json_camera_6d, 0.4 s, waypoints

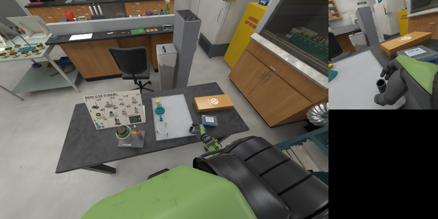R 225 153 890, -60 8 79, 54 -70 48, 47, tips 15 15 125, 24 78 126, 6 78 125, -10 41 66. Base. Camera 877, 0 -56 -83
{"arm": {"position": [0.225, 0.153, 0.890], "rotation": [-0.591, -0.714, -0.376, 0.536, -0.696, 0.478], "gripper": 0.047, "thumb": [0.015, 0.015, 0.125], "index": [0.024, 0.078, 0.126], "middle": [0.006, 0.078, 0.125], "ring": [-0.010, 0.041, 0.066]}, "base": [0.000, 0.000, 0.000]}

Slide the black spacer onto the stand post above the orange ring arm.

{"arm": {"position": [0.225, 0.154, 0.892], "rotation": [-0.593, -0.713, -0.373, 0.534, -0.696, 0.480], "gripper": 0.038, "thumb": [0.015, 0.020, 0.125], "index": [0.024, 0.073, 0.126], "middle": [0.006, 0.073, 0.125], "ring": [-0.010, 0.041, 0.066]}, "base": [0.000, 0.000, 0.000]}
